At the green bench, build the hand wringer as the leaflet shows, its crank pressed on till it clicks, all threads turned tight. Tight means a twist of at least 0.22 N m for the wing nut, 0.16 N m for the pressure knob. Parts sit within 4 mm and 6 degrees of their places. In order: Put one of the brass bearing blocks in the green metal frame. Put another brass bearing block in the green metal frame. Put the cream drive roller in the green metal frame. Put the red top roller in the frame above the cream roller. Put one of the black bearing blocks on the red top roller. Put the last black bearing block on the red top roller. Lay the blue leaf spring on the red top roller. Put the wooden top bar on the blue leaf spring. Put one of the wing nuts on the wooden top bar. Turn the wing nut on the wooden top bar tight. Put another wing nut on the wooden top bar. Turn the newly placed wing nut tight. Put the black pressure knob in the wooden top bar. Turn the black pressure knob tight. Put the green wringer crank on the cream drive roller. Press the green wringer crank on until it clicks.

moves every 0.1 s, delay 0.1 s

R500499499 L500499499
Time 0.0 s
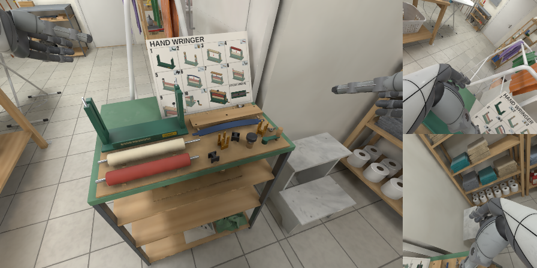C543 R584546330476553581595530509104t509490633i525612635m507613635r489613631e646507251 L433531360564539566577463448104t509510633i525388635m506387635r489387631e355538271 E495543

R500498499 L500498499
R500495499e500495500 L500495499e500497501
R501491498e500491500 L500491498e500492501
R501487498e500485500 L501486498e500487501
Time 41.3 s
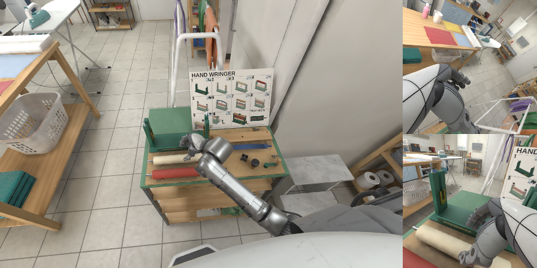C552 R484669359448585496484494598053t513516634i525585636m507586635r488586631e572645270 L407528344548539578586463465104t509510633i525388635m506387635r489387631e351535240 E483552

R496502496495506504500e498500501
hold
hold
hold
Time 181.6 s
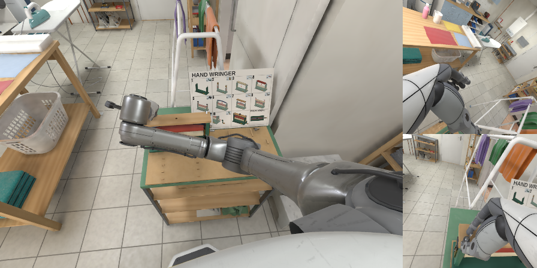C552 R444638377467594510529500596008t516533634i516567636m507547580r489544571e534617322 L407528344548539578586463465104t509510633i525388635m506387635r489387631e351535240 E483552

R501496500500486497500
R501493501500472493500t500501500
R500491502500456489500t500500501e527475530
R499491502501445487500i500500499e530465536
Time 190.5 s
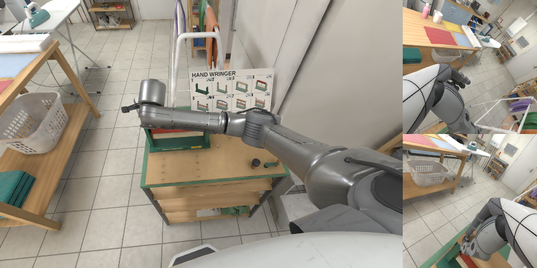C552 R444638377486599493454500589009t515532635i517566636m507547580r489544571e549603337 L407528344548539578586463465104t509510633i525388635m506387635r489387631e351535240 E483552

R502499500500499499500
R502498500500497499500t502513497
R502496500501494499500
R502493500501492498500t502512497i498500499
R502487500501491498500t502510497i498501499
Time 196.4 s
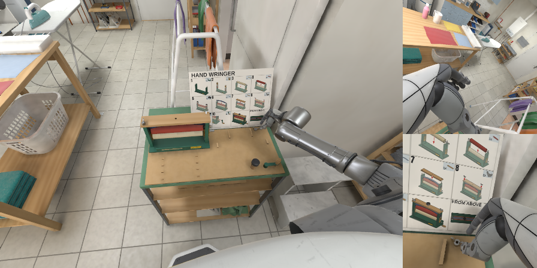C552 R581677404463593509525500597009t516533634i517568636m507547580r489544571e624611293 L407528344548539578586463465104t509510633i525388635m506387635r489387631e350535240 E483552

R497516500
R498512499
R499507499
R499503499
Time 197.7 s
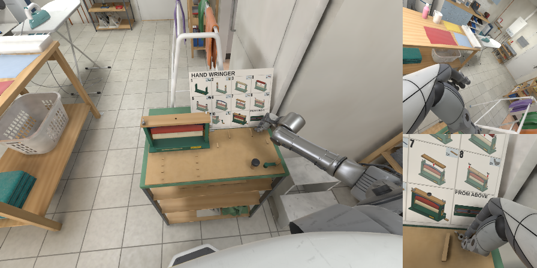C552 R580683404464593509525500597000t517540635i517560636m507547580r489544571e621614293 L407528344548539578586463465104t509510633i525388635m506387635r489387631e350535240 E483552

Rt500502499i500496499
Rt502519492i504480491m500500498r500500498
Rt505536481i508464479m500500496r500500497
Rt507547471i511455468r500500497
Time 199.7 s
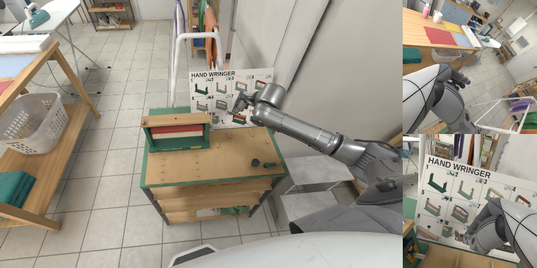C552 R539644397463593502504500600000t518547633i517559636m507549568r489547560e620605306 L407528344548539578586463466104t509510633i525388635m506387635r489387631e350535240 E483552

R453468492500493500500t504538476
R456470492500493500500t504538477
R460475492500494500500t504538477
R470487494500495500500t504537477
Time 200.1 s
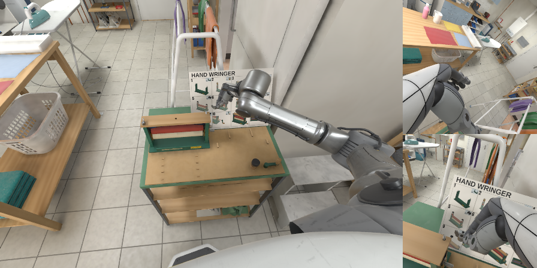C552 R520632394463593498495500600000t518547632i517559636m507549568r489547560e612604316 L407528344548539578586463466104t509510633i525388635m506387635r489387631e351535240 E483552

R481498496500497501500t504537477i512450464
R492505498t504537477
R498507498t504537477
Rt504537478e500499501
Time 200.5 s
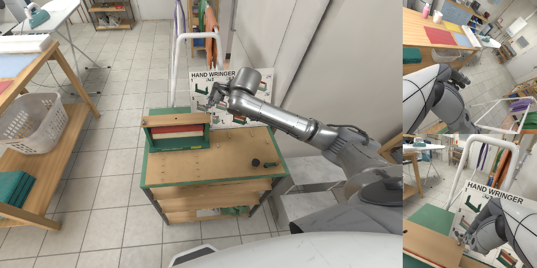C552 R513631393462593497491500600000t518547632i517559636m507549568r489547560e607605319 L407528343548539578586463465104t509510633i525388635m506387635r489387631e351535240 E483552

R501501499t503537478
Rt503537478
Rt503537478
Rt503537478
Rt503537478
R502499499t503537478
Rt503537478i512450463
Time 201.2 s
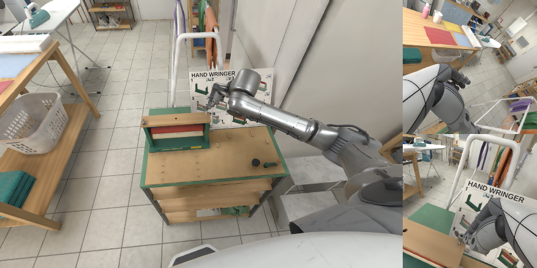C552 R513632393462593497491500600000t518547632i517559636m507549568r489547560e607604319 L407528344548539578586463465104t509510633i525388635m506387635r489387631e351535240 E483552

Rt503537478
R501499499t503537478
Rt503537478
Rt503537478
Rt503536478
R501500498502500500500t502536478
R501501498504500501500t502536478
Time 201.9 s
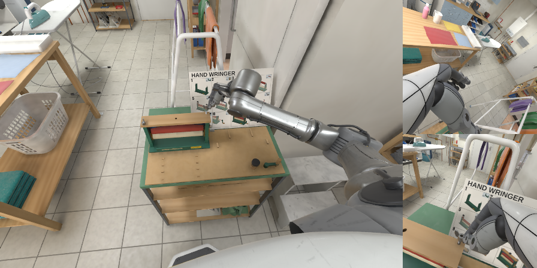C552 R513632393462593497491500600000t518547632i517559636m507549568r489547560e607604319 L407528344548539578586463465104t509510633i525388635m506387635r489387631e351535240 E483552

R500502497507500501500t502536479i512449463
R500501497508501502500t502536479
R501502496509501502500t502536479
R501502497510501503500t502536479
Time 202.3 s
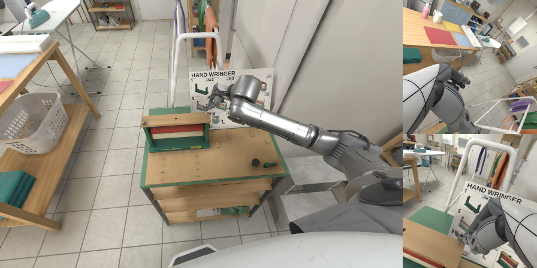C552 R513633393461592504492492599000t518547632i517559636m507549568r489547560e608608316 L407528344548539578586463465104t509510633i525388635m506387635r489387631e351535240 E483552

R501504497510501503500t502536479
R501504497510501502500t502536479i512449462
R500504497509501502500t502536479
R500504498506500502500t502536479
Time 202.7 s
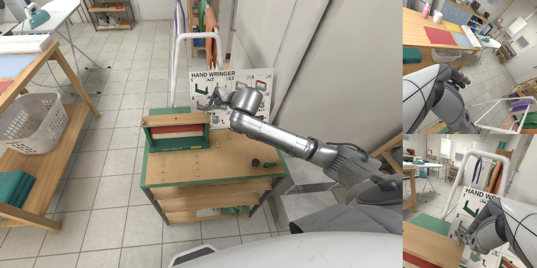C552 R513634393458589519494476597000t518547633i518559636m507549568r489547560e607615307 L407528344548539578586463465104t509510633i525388635m506387635r489387631e351535240 E483552

R500505498504500501500t502536479
R501505499t502536479
R501506498t502536479
R501506499t502536479
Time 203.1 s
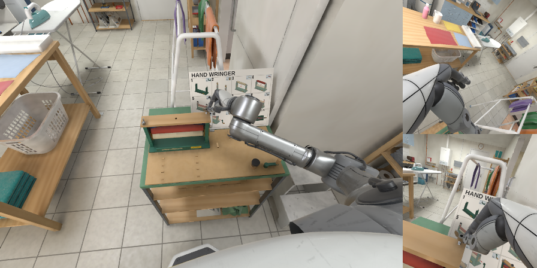C552 R513636392457587523494472596000t518547633i518559636m507549568r489547560e607618305 L407528344548539578586463465104t509510633i525388635m506387635r489387631e351535240 E483552

R501505499t501536479
R501504499t501536479
R501502499t501536480
R501502499t501535480
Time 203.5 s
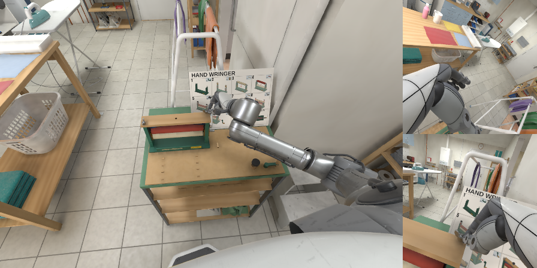C552 R513638392457587523494471596000t518547632i518560636m507549568r489547560e607619304 L407528344548539578586463465104t509510633i525388635m506387635r489387631e351535240 E483552

Rt501535480
Rt501535479i512448461
Rt501535480
Rt501535480
R501499499500500500500t501535480
Rt501535480
Rt500534480
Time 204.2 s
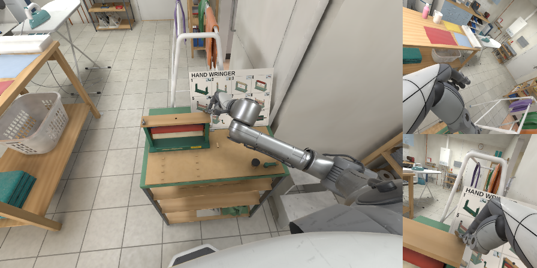C552 R513638393457587524494471596000t518547632i518560636m507549568r489547560e606619304 L407528344548539578586463465104t509510633i525388635m506387635r489387631e351535240 E483552

R501500499t501535480
R501499499t500535480
Rt500535480
Rt500534480
Rt500535480
Rt499525487i508460476
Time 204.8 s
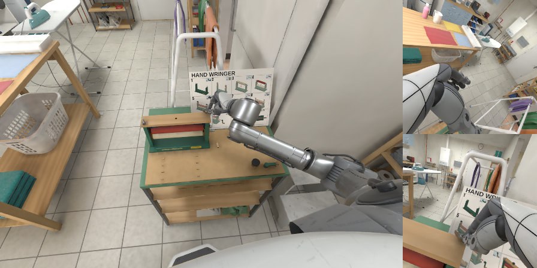C552 R513638392457587523494471596000t518546633i518559636m507549568r489547560e607619304 L407528344548539578586463465104t509510633i525388635m506387635r489387631e351535240 E483552

Rt499508497i502487495
Rt500499500i500501500
hold
Ri500501500
Rt500500499
Rt500497499i500502499
Rt498491500i499506499m500500502r500498503
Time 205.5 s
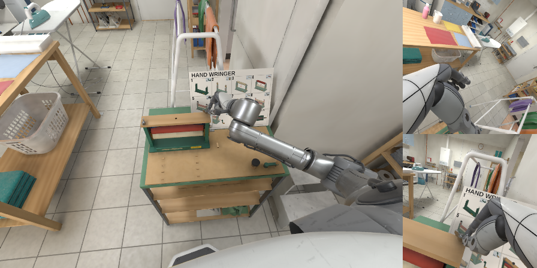C552 R513638392457587523494471596000t518545633i517562636m507549568r489547560e607619304 L407528344548539578586463465104t509510633i525388635m506387635r489387631e351535240 E483552

Rt498488502i499508499m500499508r500499505
Rt499492502i499505500m500499505r500499506
Ri499501500m500497505r500499506
R501496499t500498501i500498500m500499504r500499505
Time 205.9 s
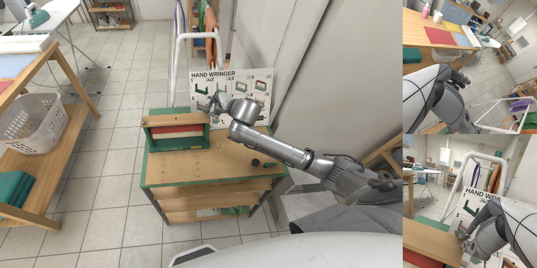C552 R513638392457587523494471596007t516535634i517570635m507547573r489545566e607619304 L407528344548539578586463465104t509510633i525388635m506387635r489387631e351535240 E483552

R498492500497498497500m500499504r500498504
R490486505485490485500i500499500
R484483507476479473500m499500502
R488483505485464471500m499501502r500500501
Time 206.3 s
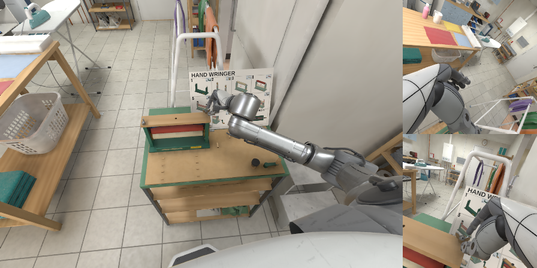C551 R511636393463592514487480597007t516533635i517568635m507546577r489543571e606613312 L407528344548539578586463465104t509510633i525388635m506387635r489387631e350535240 E483552

R495488500498451479500
R500493497507445487500m500501502
R501494496510444491500
R501497497511443493500e497468516
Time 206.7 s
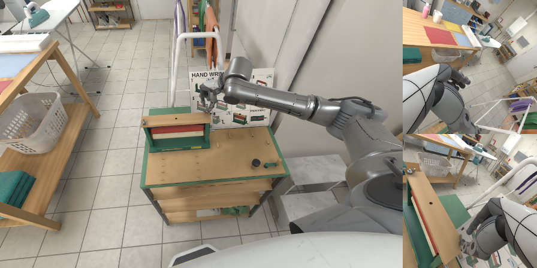C552 R509632392495600495431500572008t516533635i517568635m507547579r489543571e607587331 L407528343548539578586463465104t509510633i525388635m506387635r489387631e351535239 E483552

R500498498512444496500
R500500498513444499500
R502499498514443501500
R503499497513443504500
